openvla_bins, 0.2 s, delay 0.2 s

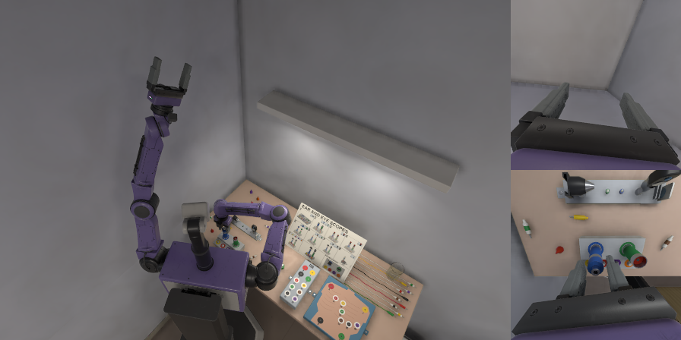R -179 342 1679, 1 69 73, 89 33 -32, 38. L -247 -315 870, 37 -82 -43, 65 -10 75, 94. Base. Camera 1577, -1 -68 -73

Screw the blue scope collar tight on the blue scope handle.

128 128 128 128 128 128 13 128 128 128 128 128 128 255 128 128 128
